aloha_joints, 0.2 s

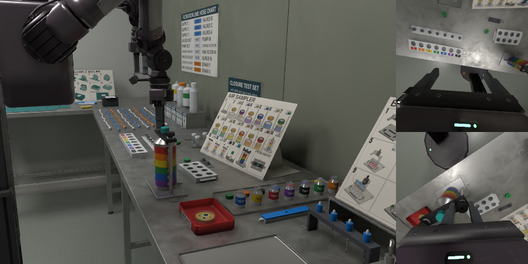R joints 131 14 -131 117 -47 23 -142, 400 -58 211, 0 0 -100, 49 87 0, 32. L joints -22 138 34 113 -72 41 144, 435 271 366, 0 0 -100, 0 -100 0, 110. Torso joints 838. Base. Camera 22 -1150 454, 42 88 -23, 90 -43 1
[-0.378, 2.414, 0.592, 1.974, -1.251, 0.711, 2.509, 1.00, 2.286, 0.239, -2.288, 2.050, -0.818, 0.397, -2.485, 0.29, 0.838, 0.000, 0.000, 0.000]

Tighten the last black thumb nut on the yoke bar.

[-0.378, 2.413, 0.592, 1.975, -1.251, 0.710, 2.509, 1.00, 2.311, 0.217, -2.314, 2.051, -0.779, 0.411, -2.732, 0.18, 0.838, 0.000, 0.000, 0.000]
